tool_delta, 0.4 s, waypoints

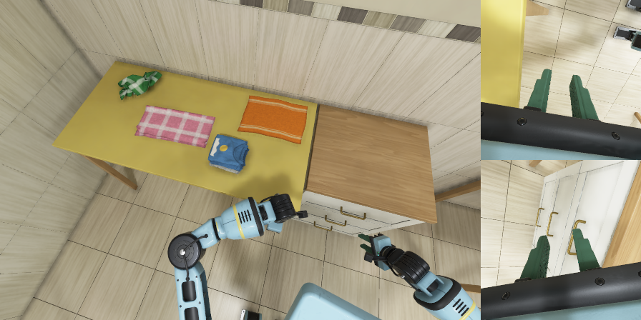R 495 932 74, -15 89 43, -21 -45 87, 33. L 125 864 147, 0 100 0, -28 0 -96, 26. Base. Camera 1787, 0 90 43, 100 1 0

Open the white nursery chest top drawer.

R467490551468505485500 L500500500 B500500500
